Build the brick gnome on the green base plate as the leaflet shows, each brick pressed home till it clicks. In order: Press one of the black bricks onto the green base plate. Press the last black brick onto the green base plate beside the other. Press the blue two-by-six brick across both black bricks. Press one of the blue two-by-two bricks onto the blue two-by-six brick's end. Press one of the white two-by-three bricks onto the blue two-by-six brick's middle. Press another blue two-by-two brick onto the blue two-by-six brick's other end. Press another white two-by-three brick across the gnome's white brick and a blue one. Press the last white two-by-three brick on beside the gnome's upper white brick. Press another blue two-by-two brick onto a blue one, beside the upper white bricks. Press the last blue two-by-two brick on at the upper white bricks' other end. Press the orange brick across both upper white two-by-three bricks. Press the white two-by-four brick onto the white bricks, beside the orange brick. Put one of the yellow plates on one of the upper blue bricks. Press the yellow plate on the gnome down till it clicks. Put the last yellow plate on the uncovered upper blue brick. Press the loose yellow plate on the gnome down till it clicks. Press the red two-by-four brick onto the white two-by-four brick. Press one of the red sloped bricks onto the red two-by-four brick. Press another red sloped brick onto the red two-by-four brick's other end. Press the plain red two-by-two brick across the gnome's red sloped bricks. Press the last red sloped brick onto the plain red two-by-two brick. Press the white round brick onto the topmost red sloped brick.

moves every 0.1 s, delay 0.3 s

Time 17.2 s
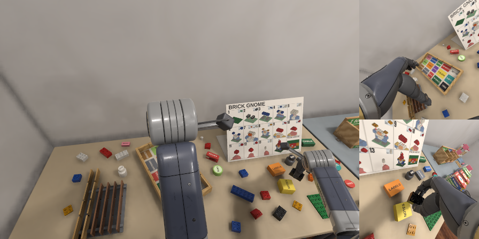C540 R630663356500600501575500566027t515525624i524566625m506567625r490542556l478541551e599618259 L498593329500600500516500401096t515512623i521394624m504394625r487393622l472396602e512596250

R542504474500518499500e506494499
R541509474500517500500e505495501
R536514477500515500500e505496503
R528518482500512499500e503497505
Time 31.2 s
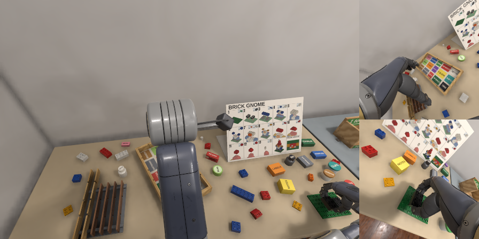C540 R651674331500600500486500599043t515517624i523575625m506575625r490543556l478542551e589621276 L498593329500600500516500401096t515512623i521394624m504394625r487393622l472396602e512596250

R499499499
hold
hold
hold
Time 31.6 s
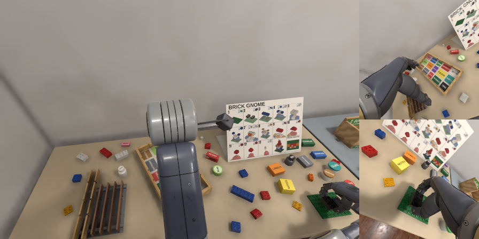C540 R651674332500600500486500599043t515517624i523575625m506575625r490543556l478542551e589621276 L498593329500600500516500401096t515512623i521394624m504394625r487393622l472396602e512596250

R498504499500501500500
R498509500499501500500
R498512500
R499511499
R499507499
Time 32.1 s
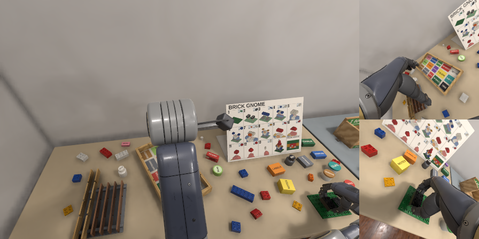C540 R651676332500600500486500599043t515517624i523575625m506575625r490543556l478542551e589621276 L498593329500600500516500401096t515512623i521394624m504394625r487393622l472396602e512596250

R499503499
R499502499
R499502498
hold
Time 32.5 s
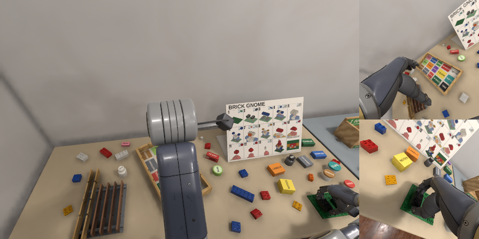C540 R651680332500600499486501599043t515517624i523575625m506575625r490543556l478542551e589621276 L498593329500600500516500401096t515512623i521394624m504394625r487393622l472396602e512596250

hold
R499501499500500501500
hold
hold
R498503498t502523495i499488498m500489498
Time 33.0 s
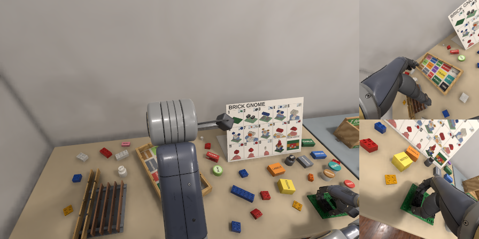C540 R651681332500600499486501599043t515517624i523575625m506575625r490543556l478542551e589621276 L498593329500600500516500401096t515512623i521394624m504394625r487393622l472396602e512596250

R498506498t504535489i498482496m500483495r500500501l501500501
R497508498499500500500t504541486i498479495m500480494
R497510497t504541485r500501500
R495515496498499501500i498479494l500500499
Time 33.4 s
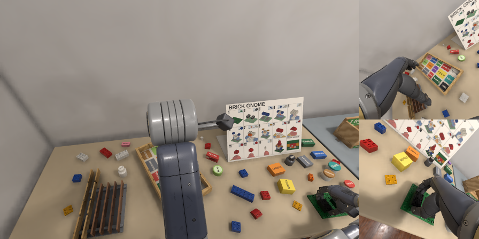C540 R651681332499600499487500599042t515517624i523574625m506575625r490543556l478542551e590621276 L498593330500600500516500401096t515512623i521394624m504394625r487393622l472396602e513596250

R494519496498499502500i498478494
R494517496i498479495m499479493
hold
R494516495
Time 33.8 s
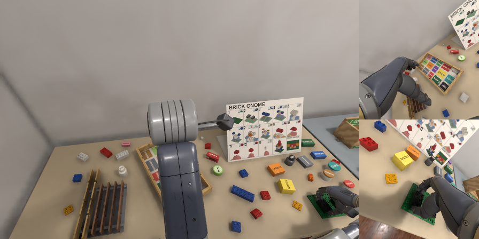C540 R652682332500600499487501599041t515518624i523574625m507574625r490543556l478542551e591620277 L498593330500600500516500401096t515512623i521394624m504394625r487393622l472396602e513596251

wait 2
R496507497499500501500t502522495i499489498m499490497
R498500499499500500500t500500499i500499500m500499500
R499500499t500499500i500501500m500501500
R499500498500500500500t500498500i500503500m500503500
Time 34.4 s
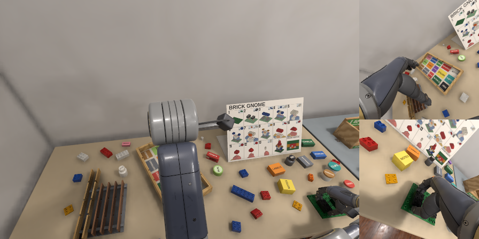C540 R652683332499600499487501599041t515518624i523574625m507574625r490543556l478542551e591620277 L498593330500600500516500401096t515512623i521394624m504394625r487393622l472396602e513596251

Rt500498500i500504500m500504500
R498497498t500493500i500508500m500508500r500499502l500499501
R499487499t500494500i500509500m500508500r500498506l501497503
R499476500t500497500i500504500m500504500r500499504l500499504
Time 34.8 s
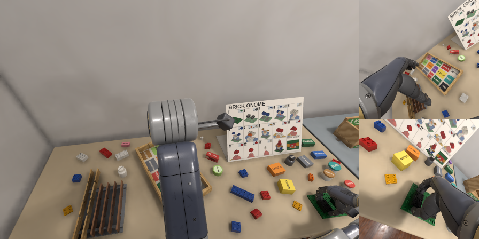C540 R651682332499600499487501599046t515515624i523576625m507576625r490543556l478542551e589621276 L498593329500600500516500401096t515512623i521394624m504394625r487393622l472396602e512596250

R495471501500501500500r500497504l500499503
R488471501500503500500r500498504l501499505
R478475502500505500500t500501501r500499505
R468480504500507500500l501500504
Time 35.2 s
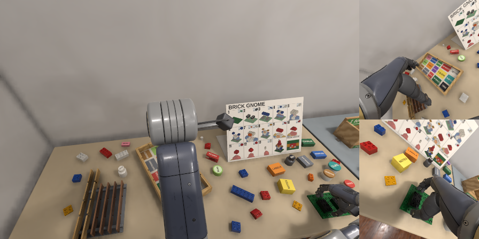C540 R651677332499600499487501599060t515509624i523585625m507584625r490542561l478540554e589621276 L498593329500600500516500401096t515512623i521394624m504394625r487393622l472396602e512596250

R458487507500509500500
R450493508500511500500
R447498508501512500500
R446501508501513500500
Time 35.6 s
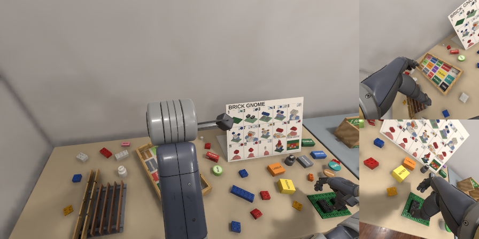C540 R642667333500600499494501600059t515510624i523584625m507584625r490540566l479539559e580626274 L498593329500600500516500401096t515512623i521394624m504394625r487393622l472396602e512596250

R447502508500513500500
R447503509500513500500
R447504509501513501500
R447504509501513501500
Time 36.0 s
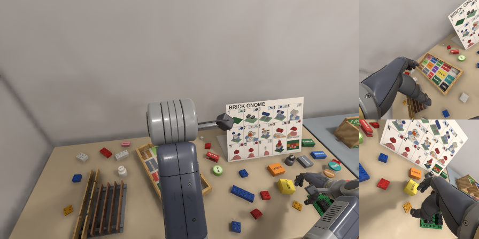C540 R620666337500600499512500599058t515510625i523584625m507584625r490540566l479539560e562634265 L498593329500600500516500401096t515512623i521394624m504394625r487393622l472396602e513596250

R447504508500513500500
R447505508500512500500
R451506508500510500500
R456508507500508501500
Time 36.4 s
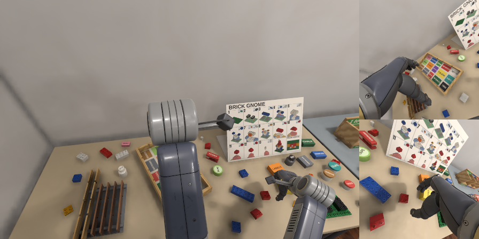C540 R597667341500600500531500595058t515510625i523584625m507584625r490540566l479539560e552636252 L498593329500600500516500401096t515512623i521394624m504394625r487393622l472396602e513596250

R467510505500506501500
R479512502500504500500
R490510500
R496507500
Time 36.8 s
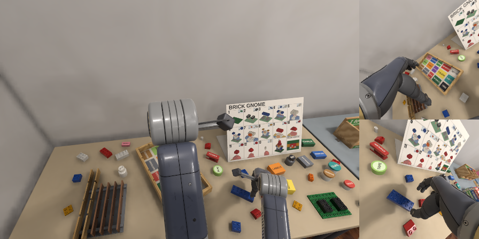C540 R576670344500600500545500589058t515510625i523584625m507584625r490540566l479539560e551636246 L498593330500600500516500401096t515512623i521394624m504394625r487393622l472396602e513596250

R500503500
hold
hold
hold
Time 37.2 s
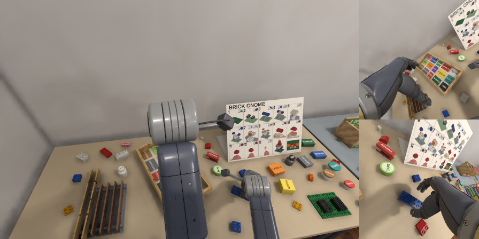C540 R570675345500600500548500588058t515510625i523584625m507584625r490540566l479539560e551636245 L498593329500600500516500401096t515512623i521394624m504394625r487393622l472396602e513596250

hold
R500508498t500504500i500495501m499496501
R501517498501500500500
R501519498t500504500i500496500m500495500
R500516499t500503499m500498499
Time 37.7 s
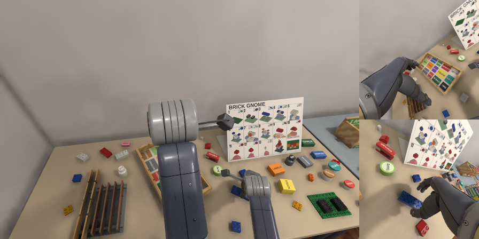C540 R571675345500600500548500588058t515510625i523584625m507584625r490540566l479539560e551636245 L498593329500600500516500401096t515512623i521394624m504394625r487393622l472396602e513596250

R499510499t501511499i500494499m500494499r500500498l500500498
Rt500502500i500498500m500499500r500500499l500500499
Rt500498500i500501500r500500501l500500501
Rr500500501l500500501
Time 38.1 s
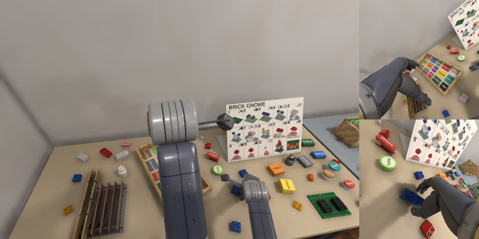C540 R571682345500600500548500588049t515515625i523578626m506579625r490540566l479539560e551636244 L498593329500600500516500401096t515512623i521394624m504394625r487393622l472396602e513596250

Rt500504500i500495500m500496500
Rt500505500i500495500
Rt500505500i500495500m500496500
Rt500504500i500495500m500496500
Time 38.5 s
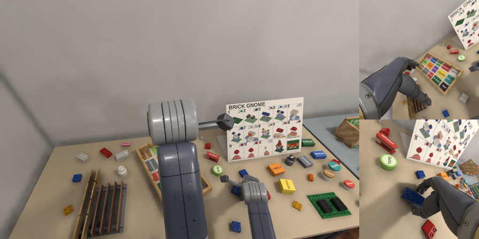C540 R571683345500600500548500588046t515517624i523578625m506577625r490540566l479539560e551636243 L498593329500600500516500401096t515512623i521394624m504394625r487393622l472396602e513596250

Ri500495500m500496500
Rt500504500i500495500m500496500
Rt500504500i500495500m500496500
Rt500499500i501500500m500496500
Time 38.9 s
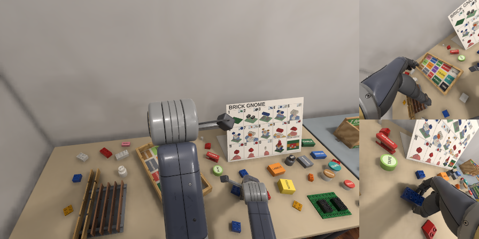C540 R571683345500600500548500588035t515522624i523571625m506572625r490540566l479539560e551636243 L498593329500600500516500401096t515512623i521394624m504394625r487393622l472396602e513596250

Rt500501500i500498500m500501500
Rt501509498i499496499m500498499r500500499l500500499
Rt501516496i499493498m500496498r500500497l500500497
Rt501518495i499491497m500493497l501500497
Rm500492498r500500497
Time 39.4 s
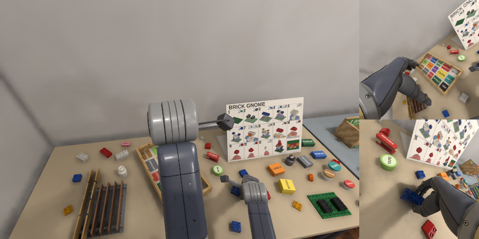C540 R571683345500600500548500588030t515523625i524568626m506568625r490540566l479539560e551636243 L498593329500600500516500401096t515512623i521394624m504394625r487393622l472396602e513596250

Ri499490498r500500497l501501498
Rl501500498
Rm499492497r500500497l500500498
Rl500500498
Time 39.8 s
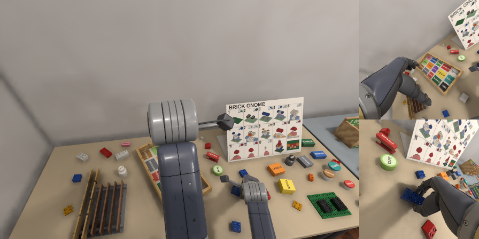C540 R571683345500600500548500588027t515526624i524567625m507568625r490540563l479539557e551636243 L498593329500600500516500401096t515512623i521394624m504394625r487393622l472396602e513596250

Rr500501497l500500498
R500497499
R500488499500499500500t502517496r500501498l500501498
R501478499
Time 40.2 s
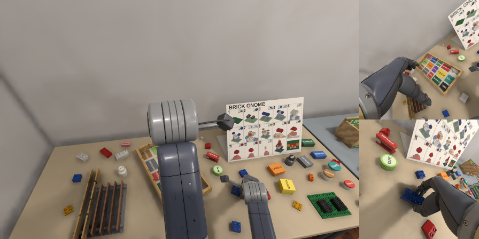C540 R571683345500600500548500588027t515525624i524567626m506567625r490540559l479540554e551636243 L498593329500600500516500401096t515512623i521394624m504394625r487393622l472396602e513596250

R506471499500498500500
R512470498500496500500r499501499l500501499
R521473496500494500500
R529478495500493500500
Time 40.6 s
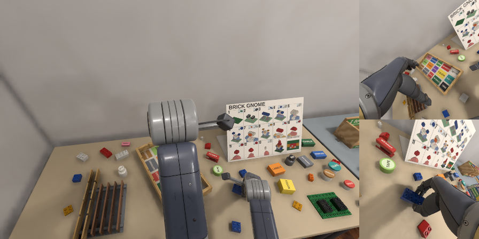C540 R572677345500600500547500588027t515525624i524566626m506567625r490541557l479541552e551636244 L498593329500600500516500401096t515512623i521394624m504394625r487393622l472396602e513596250

R538484494500492500500m500493498r500502499
R544489494500491500500
R548495493500490500500
R550499493500489500500
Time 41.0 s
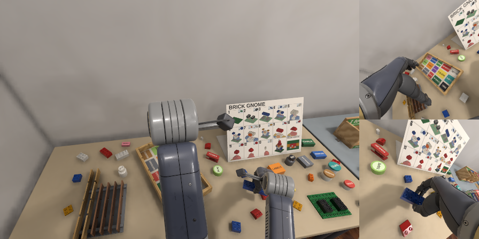C540 R582667344500600500539500592027t515525624i524566626m506567625r490542556l478542551e551636247 L498593329500600500516500401096t515512623i521394624m504394625r487393622l472396602e513596250

R551501492500489499500
R551502492500489499500e524496525
R550502492500488499500
R550502492500488499500
